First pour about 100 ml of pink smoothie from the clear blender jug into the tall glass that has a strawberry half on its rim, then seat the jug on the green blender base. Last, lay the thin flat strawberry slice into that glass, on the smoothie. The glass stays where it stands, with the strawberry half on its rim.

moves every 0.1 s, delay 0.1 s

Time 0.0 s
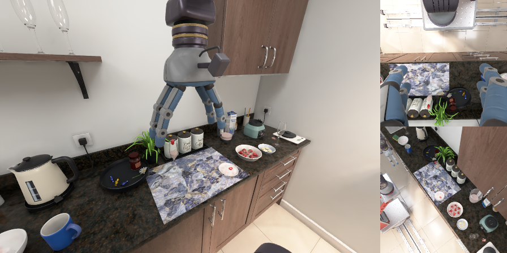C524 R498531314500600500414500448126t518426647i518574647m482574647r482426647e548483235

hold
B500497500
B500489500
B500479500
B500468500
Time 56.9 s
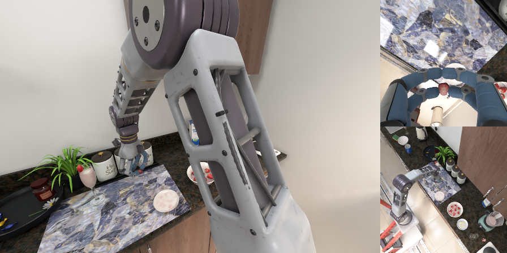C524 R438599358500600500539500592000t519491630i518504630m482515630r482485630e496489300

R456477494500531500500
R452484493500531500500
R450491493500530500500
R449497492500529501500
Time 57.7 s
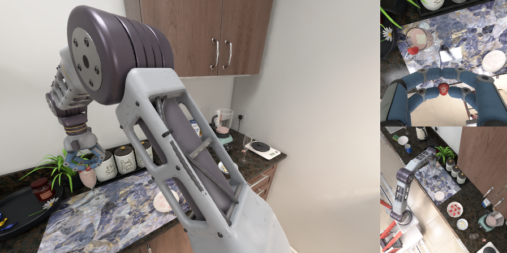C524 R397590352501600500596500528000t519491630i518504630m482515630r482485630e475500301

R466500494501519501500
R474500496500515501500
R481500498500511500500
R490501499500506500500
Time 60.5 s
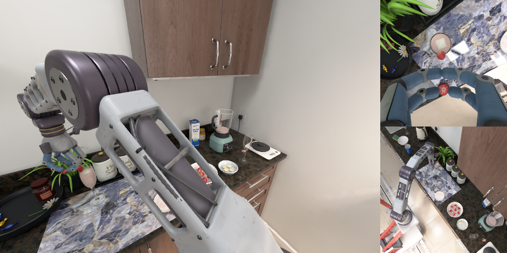C524 R382590349500600500600500498000t519491630i518504630m482515630r482485630e463510303

R499500519
R500501528
R500501532
R499502534
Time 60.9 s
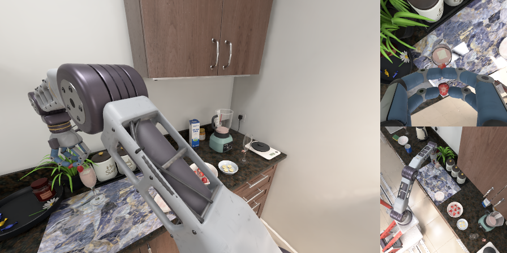C524 R382590358500600500600500498000t519491630i518504630m482515630r482485630e462514307

R499503533
R499508525
R499515514
R500518504
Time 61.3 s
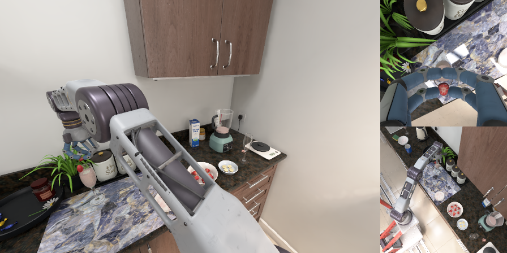C524 R382593370500600500600500498000t519491630i518504630m482515630r482485630e459523315

R500518500
R500515498
R500512498
R500506498
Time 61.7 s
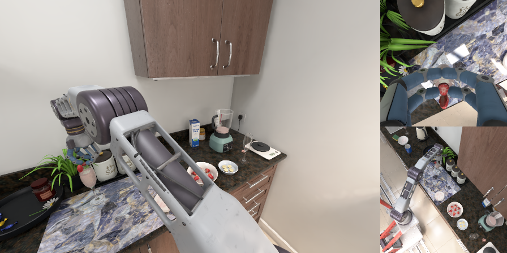C524 R382600371500600500600500499000t519491630i518504630m482515630r482485630e458524316

hold
R500500500
hold
hold
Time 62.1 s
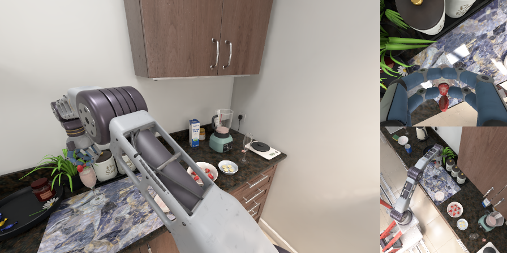C524 R382601370500600500600500498000t519491630i518504630m482515630r482485630e458524315

Rt500501499
hold
hold
Rt500497500i500503500m500500499r500501500
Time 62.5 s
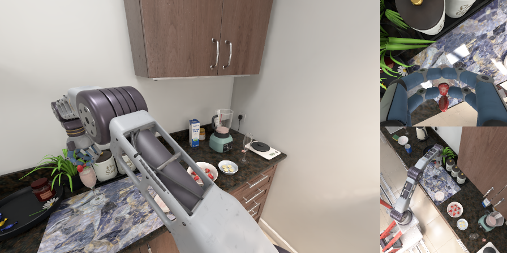C524 R382601370500600500600500498000t519491630i518504630m482515630r482485630e458524315

Rt500490501i500513501m500505501r500495501
Rt500484501i500520501m500509501r500491501
Rt500486501i500519501m500509501r500491501
Rt500492500i500512500
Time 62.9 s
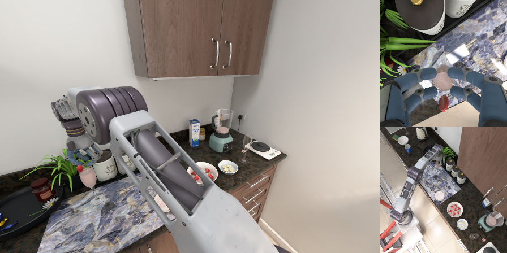C524 R382601370500600500600500498023t519479631i518518631m482521631r482479631e458524315

Rr500497500
Rt500501500i500501500
Rt500501500
hold
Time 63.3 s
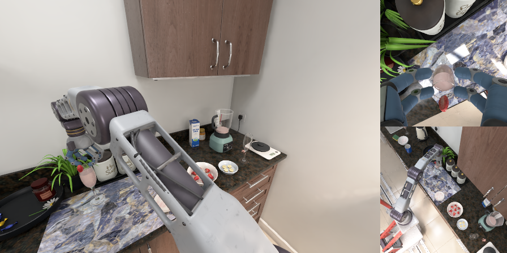C524 R382601370500600500600500498035t519475631i518526631m482525631r482475631e458524315

hold
hold
hold
hold
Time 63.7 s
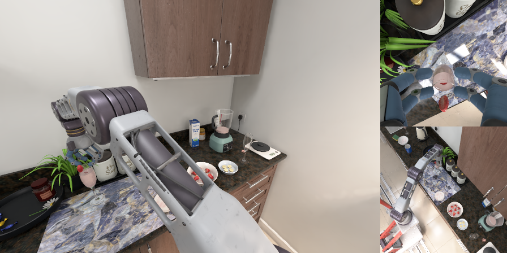C524 R382601370500600500600500498034t519475631i518525631m482525631r482475631e458524315

hold
hold
hold
hold
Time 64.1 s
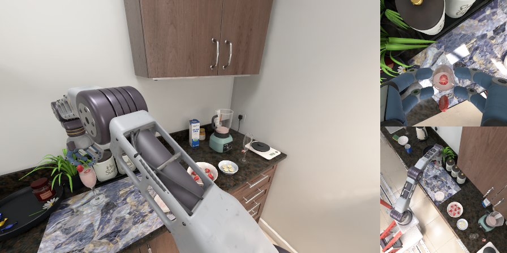C524 R382601370500600500600500498034t519475631i518525631m482525631r482475631e458524315

hold
hold
hold
hold
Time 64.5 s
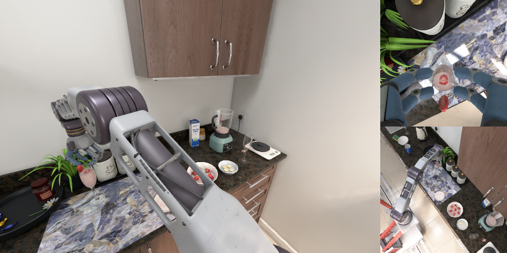C524 R382601370500600500600500498034t519475631i518525631m482525631r482475631e458524315

R500499500
R500494501
R500486501
R500478502
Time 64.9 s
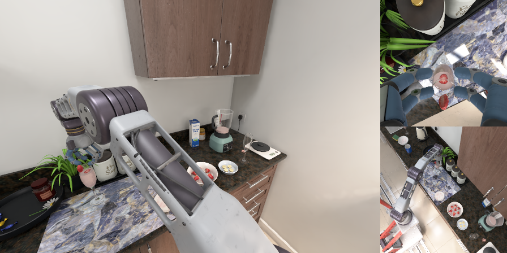C524 R382599371500600500600500498034t519475631i518525631m482525631r482475631e458524315

R502474501
R510475495
R520478486
R526481480
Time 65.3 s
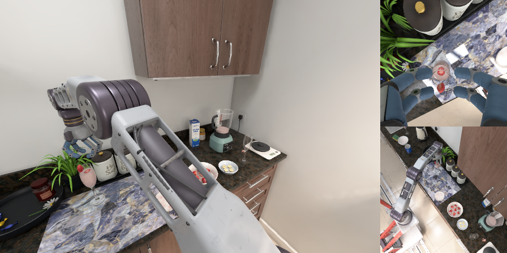C524 R385589369500600500600500498034t519475631i518525631m482525631r482475631e460521314

R527484478
R525487480
R521489484
R516492487
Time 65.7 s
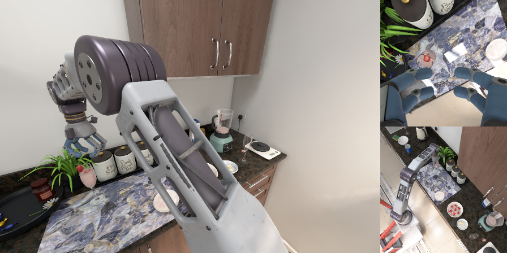C524 R396582361500600500600500498034t519475631i518525631m482525631r482475631e471506306

R512493490
R507496495
hold
R500501500
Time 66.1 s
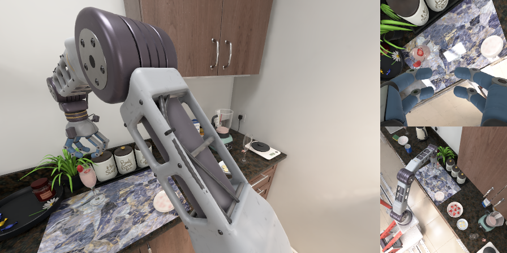C524 R400580357500600500600500498034t519475631i518525631m482525631r482475631e476500302

hold
hold
hold
hold
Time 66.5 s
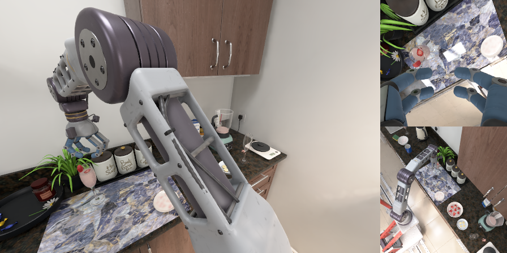C524 R400580357500600500600500498034t519475631i518525631m482525631r482475631e476500302

hold
hold
hold
hold
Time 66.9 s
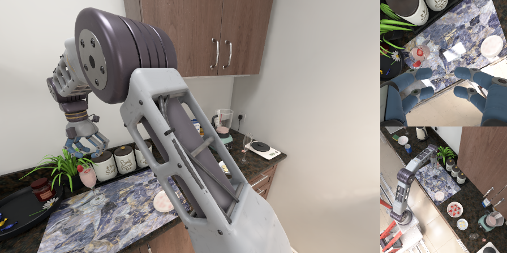C524 R400580357500600500600500498034t519475631i518525631m482525631r482475631e476500302

hold
hold
hold
hold
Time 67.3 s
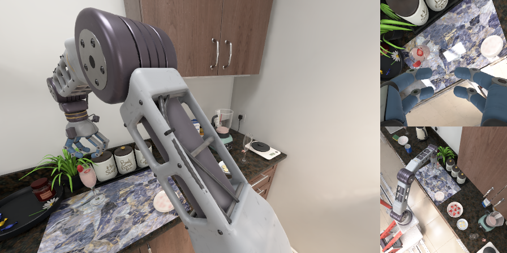C524 R400580357500600500600500498034t519475631i518525631m482525631r482475631e476500302

hold
hold
hold
hold
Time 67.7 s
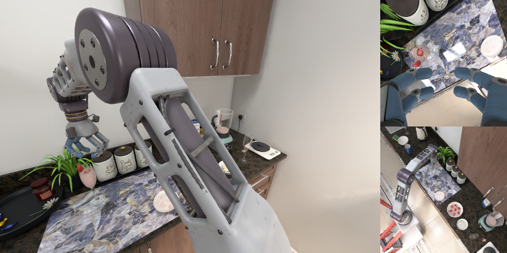C524 R400580357500600500600500498034t519475631i518525631m482525631r482475631e476500302

done
